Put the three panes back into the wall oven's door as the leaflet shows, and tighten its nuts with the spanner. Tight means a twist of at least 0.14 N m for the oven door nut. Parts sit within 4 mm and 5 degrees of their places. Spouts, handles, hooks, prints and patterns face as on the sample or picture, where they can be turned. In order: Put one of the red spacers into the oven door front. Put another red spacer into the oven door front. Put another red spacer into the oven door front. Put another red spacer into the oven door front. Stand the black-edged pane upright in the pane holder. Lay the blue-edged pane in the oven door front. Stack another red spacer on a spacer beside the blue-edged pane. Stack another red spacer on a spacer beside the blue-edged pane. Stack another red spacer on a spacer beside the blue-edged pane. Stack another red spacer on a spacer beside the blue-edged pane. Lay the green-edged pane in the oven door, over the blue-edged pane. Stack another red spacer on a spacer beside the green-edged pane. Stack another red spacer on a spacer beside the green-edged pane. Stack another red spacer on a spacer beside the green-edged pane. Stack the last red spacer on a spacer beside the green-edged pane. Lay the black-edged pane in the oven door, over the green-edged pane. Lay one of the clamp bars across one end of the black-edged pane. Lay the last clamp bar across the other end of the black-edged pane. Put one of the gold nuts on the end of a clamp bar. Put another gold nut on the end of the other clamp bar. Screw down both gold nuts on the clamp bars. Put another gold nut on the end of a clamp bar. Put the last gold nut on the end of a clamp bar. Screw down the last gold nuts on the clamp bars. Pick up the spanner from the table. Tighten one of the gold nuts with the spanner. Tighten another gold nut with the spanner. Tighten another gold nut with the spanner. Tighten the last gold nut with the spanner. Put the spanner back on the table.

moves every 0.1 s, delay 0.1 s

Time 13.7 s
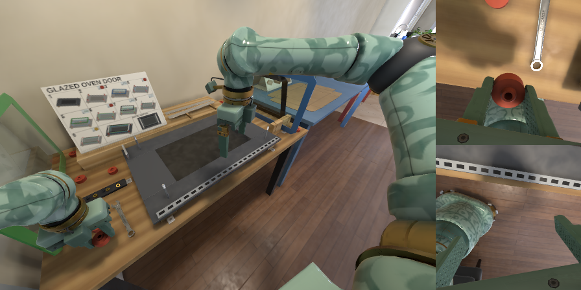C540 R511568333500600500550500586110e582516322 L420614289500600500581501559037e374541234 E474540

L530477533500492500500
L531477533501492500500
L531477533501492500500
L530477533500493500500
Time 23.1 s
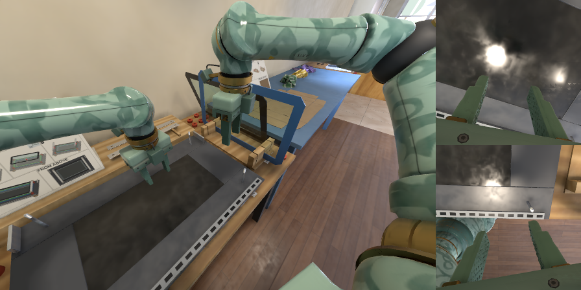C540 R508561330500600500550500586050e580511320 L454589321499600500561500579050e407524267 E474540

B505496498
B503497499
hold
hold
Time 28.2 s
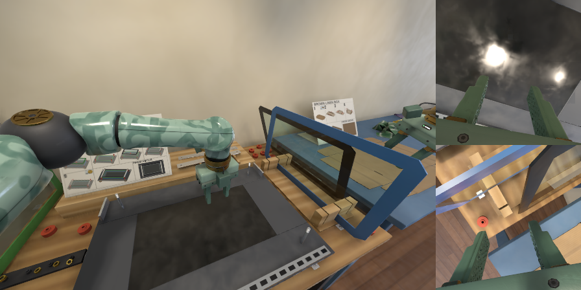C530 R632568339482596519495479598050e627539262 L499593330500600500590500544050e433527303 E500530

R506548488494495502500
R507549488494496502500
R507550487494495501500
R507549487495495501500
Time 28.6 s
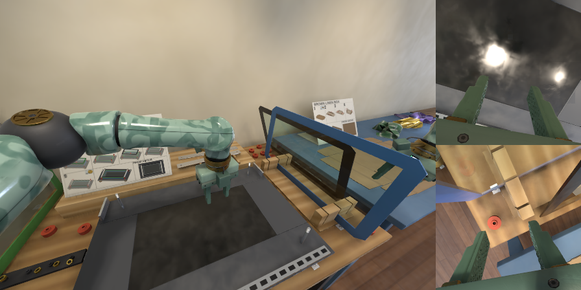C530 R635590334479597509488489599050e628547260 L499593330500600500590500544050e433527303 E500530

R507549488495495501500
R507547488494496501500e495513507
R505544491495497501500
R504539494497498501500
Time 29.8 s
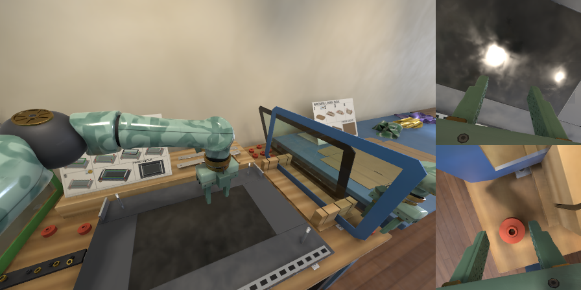C530 R639627328476597495478499598050e625560265 L499593330500600500590500544050e433527303 E500530

R502516502
R501517502
R500515500
R500511499
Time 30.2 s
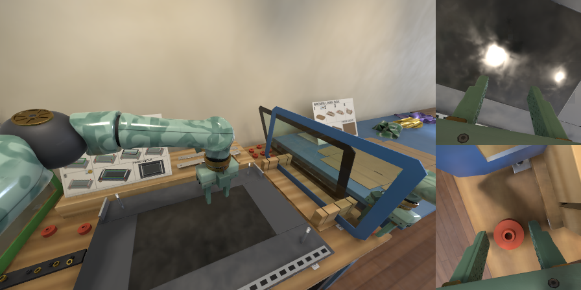C530 R640635328476597495478500598050e622564268 L499593330500600500590500544050e433527303 E500530

R500506500
R500502500
hold
R500499499500500500495
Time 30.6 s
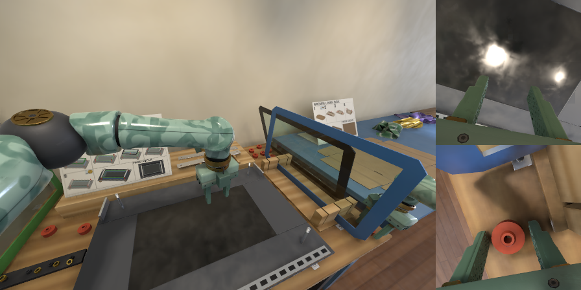C530 R640637328476597495478499598050e620565269 L499593330500600500590500544050e433527303 E500530

hold
R500499499500500500495
hold
R500499500500500500495
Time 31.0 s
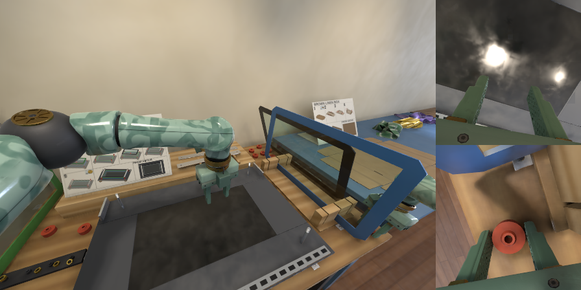C530 R640637328476597495478499598041e621565269 L499593330500600500590500544050e433527303 E500530

hold
R500500500500500500495
hold
R500499499500500500495
hold
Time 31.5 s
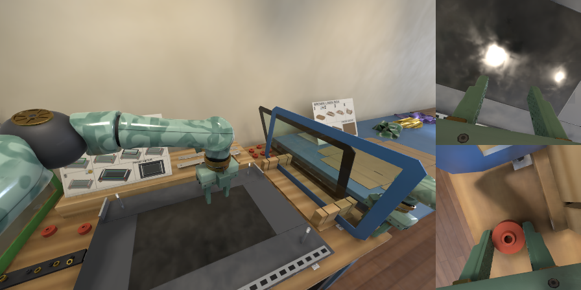C530 R640637328476597495478499598036e620565269 L499593330500600500590500544050e433527303 E500530

hold
R499491500
R499481500
R500469499499500499500
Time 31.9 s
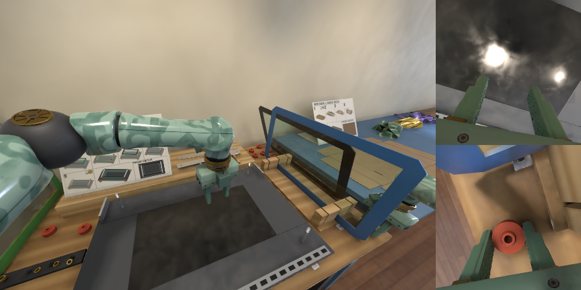C530 R640636328476597495478500598036e621565268 L499593330500600500590500544050e433527303 E500530

R501459498498499499500
R502452496496496498500
R503448494494493496500e503476502
R503447493493492495500e501474504
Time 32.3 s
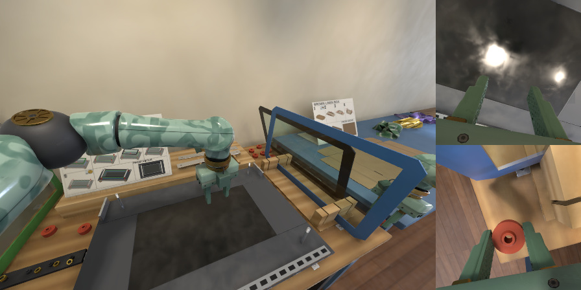C530 R640619328478597492475503597036e624557266 L499593330499600500590500544050e433527303 E500530

R502447490493493495500
R497452482495494497500
R492460471498495500500
R487474461501496503500
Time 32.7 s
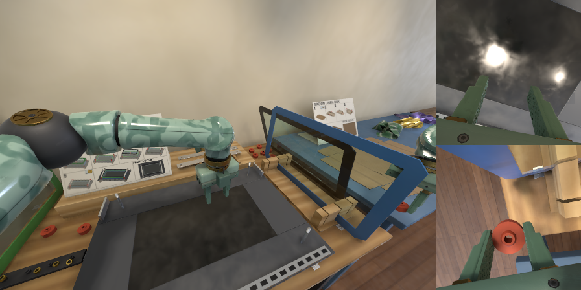C530 R640596322487597482466513593036e627547263 L499593330500600500590500544050e433527303 E500530

R482487454503498505500
R479494451504500506500
R478497451505500507500
R477497450506500508500
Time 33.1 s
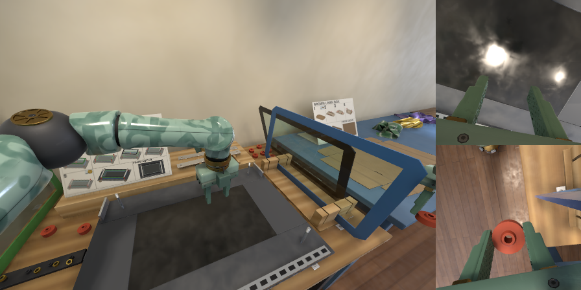C530 R633589304483598486462507592036e635545240 L499593330500600500590500544050e433527303 E500530

R478497451506500508500
R477497453505500507500
R474497456505499505500e493502447
R466497470504496502500e494505467
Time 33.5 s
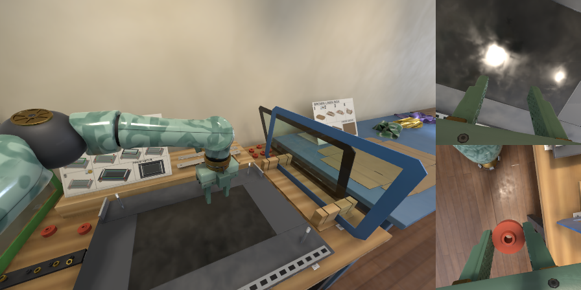C530 R623588283474596495462494592036e636544214 L499593330500600500590500544050e433527303 E500530

R457497487502493498500
R456498508499490494500
R458498523498490491500
R460498529497490490500
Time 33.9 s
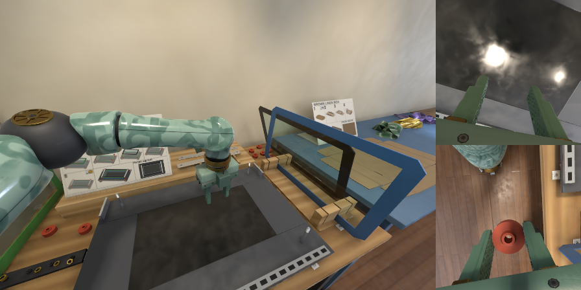C530 R606587277478598496453493588036e635545210 L499593330500600500590500544050e433527303 E500530

R460498530497490490500
R460500530498490491500
R459502531498490494500
R459506531498491499500e481501559
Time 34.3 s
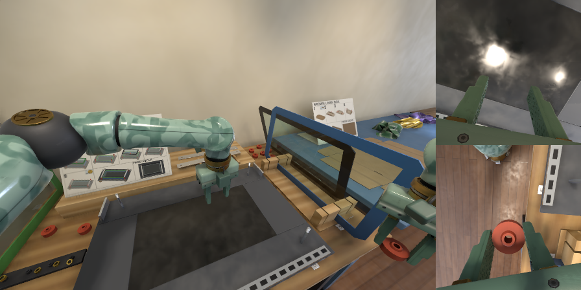C530 R589586290495599489440505580036e635545240 L499593330499600500590500544050e433527303 E500530

R460510530498492504500
R463513528498493508500
R467515525498495511500
R476512519498497510500
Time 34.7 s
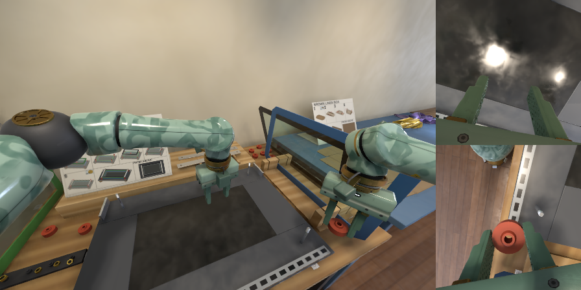C530 R571591304493598484430506571036e627547263 L499593330499600500590500544050e433528303 E500530

R485507511499498507500
R493503505
R498501501
hold
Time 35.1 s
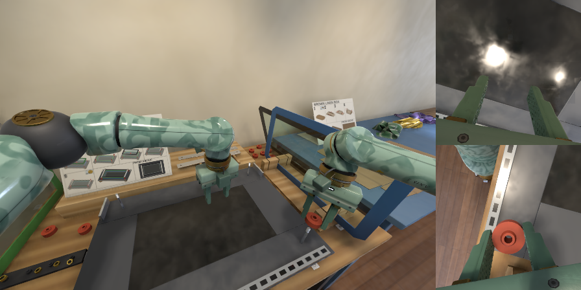C530 R564595310483597482427500568036e623551269 L499593330499600500590500544050e433528303 E500530

hold
R501506500
R502513501
R502514501
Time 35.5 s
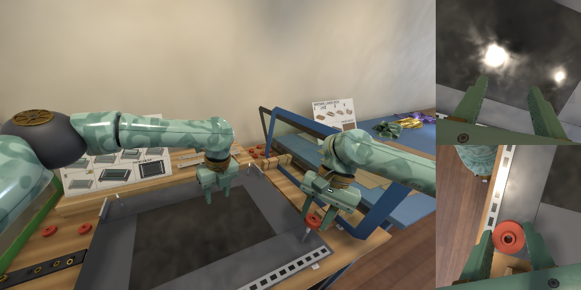C530 R564597311483597482427500569036e623552269 L499593330500600500590500544050e433528303 E500530

R502513500
R501511499
R500512499
R500515500
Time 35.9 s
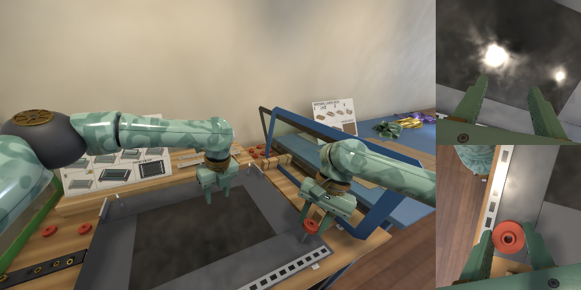C530 R565603311483597482427500569036e623555268 L499593330500600500590500544050e433528303 E500530

R500519500
R500524500
R500527499
R500526499
